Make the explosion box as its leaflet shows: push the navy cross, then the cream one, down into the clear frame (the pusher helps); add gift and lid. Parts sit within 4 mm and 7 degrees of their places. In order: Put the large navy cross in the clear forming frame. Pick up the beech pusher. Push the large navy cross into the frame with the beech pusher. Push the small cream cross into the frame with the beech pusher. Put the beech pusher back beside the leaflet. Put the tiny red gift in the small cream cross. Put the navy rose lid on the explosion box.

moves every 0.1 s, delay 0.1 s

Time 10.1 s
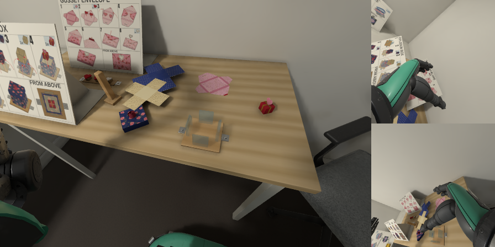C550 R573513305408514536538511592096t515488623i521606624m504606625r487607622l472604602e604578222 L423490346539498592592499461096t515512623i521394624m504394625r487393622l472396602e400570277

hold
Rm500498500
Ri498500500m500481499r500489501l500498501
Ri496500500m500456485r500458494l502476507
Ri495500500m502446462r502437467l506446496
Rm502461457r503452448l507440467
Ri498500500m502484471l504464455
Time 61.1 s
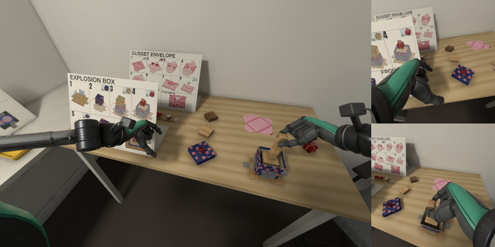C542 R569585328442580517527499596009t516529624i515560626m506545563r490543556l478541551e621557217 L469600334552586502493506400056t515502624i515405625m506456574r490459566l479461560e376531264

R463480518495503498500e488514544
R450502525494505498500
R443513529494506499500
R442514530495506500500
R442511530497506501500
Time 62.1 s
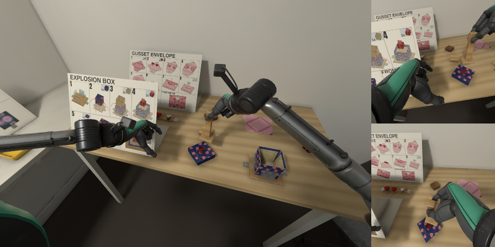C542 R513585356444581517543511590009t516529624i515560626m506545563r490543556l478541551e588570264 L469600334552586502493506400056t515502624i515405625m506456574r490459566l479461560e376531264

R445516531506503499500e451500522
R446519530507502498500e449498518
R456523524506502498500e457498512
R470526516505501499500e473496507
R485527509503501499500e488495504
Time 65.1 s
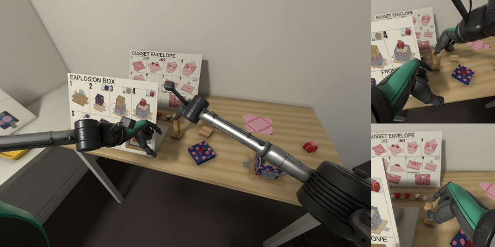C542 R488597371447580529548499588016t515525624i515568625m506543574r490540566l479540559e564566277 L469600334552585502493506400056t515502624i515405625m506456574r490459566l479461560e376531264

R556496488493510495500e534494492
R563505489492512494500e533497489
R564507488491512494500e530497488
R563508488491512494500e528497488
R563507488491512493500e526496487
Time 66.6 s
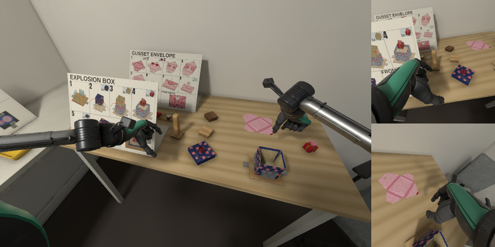C542 R588602353492599510592503540016t515525624i515568625m506543574r490540566l479539560e602558260 L469600334552586502493506400056t515502624i515405625m506456574r490459566l479461560e376531264

R558507490492512493500e503494499
R552506491493511494500
R544505492494509495500
R537503493496507496500
R524502496497504497500
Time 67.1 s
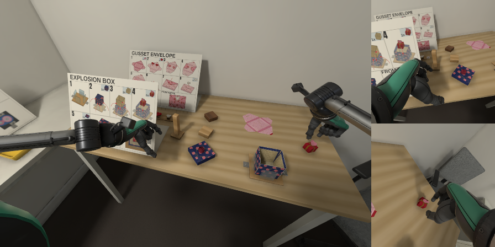C542 R618606348504600497598497520016t515525624i515568625m506543574r490540566l479539560e604555260 L469600334552586502493506400056t515502624i515405625m506456574r490459566l479461560e376531264

R510501498
hold
hold
R499501501
R499506504500501500500
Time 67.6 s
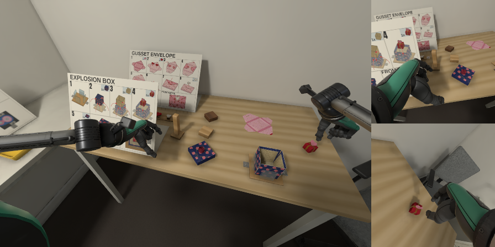C542 R625606347506600494598495517016t515525624i515568625m506543574r490540566l479539560e604555260 L469600334552586502493506400056t515502624i515405625m506456574r490459566l479461560e376531264

R498512507500502500500
R498517508500502500500
R498520508500502500500
R498519505
R499515501
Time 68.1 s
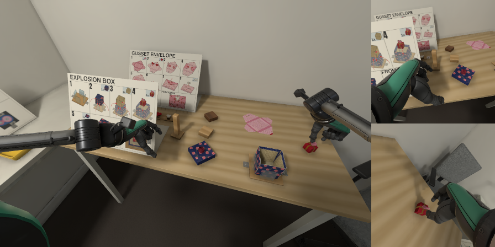C542 R624613350506600493599495514016t515525624i515568625m506543574r490540566l479539560e598557265 L469600334552586502493506400056t515502624i515405625m506456574r490459566l479461560e376531264

R500508500
hold
R500499500
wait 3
Rt500505500i500495500
hold
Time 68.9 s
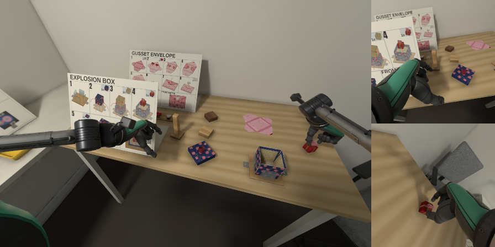C542 R624618351506600493599495514016t515525624i515568625m506543574r490540566l479539560e596558265 L469600334552586502493506400056t515502624i515405625m506456574r490459566l479461560e376531264

Rt500505500i500495500
Rt500504500i501495500
Rt500504500i501495500
Rt499504500i500495500
Rt499504500i500495500
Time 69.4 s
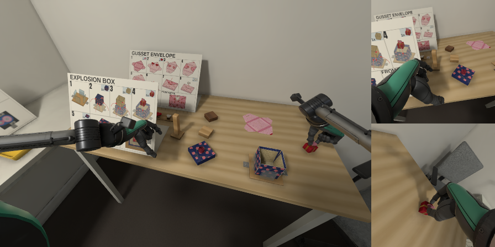C542 R624618351506600493599495514004t515533624i516560626m506544574r490540566l479539560e596558265 L469600334552586502493506400056t515502624i515405625m506456574r490459566l479461560e376531264

Rt500505500i501495500
Rt500505500i501494500
Rt500505500i500495500
Rt500505500i500496499
Rt500502499i500496499
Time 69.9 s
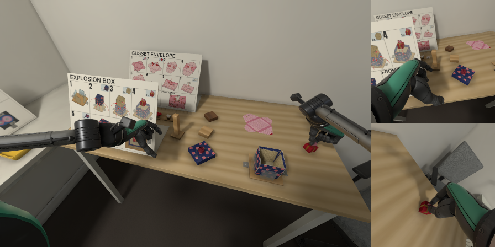C542 R624618351506600493599495514000t515539625i516553626m506544574r490540566l479539560e596558265 L469600334552586502493506400056t515502624i515405625m506456574r490459566l479461560e376531264

Rt501504498i501494498m500500498r500500498l500501498
Rm500500497r500500497l501500497
Rt501506498i501494498m500500497l501500497
R500494500m500500497r500500497l500500498
R499483499
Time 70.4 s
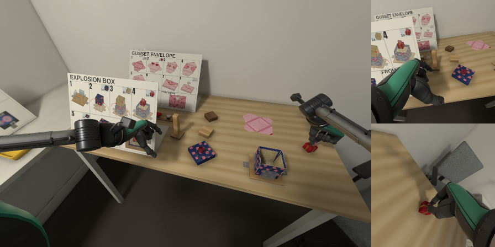C542 R624617351506600493599495514000t515539624i517552626m506544571r490540563l479539557e596558265 L469600334552586502493506400056t515502624i515405625m506456574r490459566l479461560e376531264

R492475496500496500500
R479472491500488500500t500506499m500500499r499501499l500501499e522493481
R468474487500482500500e525494476
R461477483500478500500e524495475
R458476482499477500500
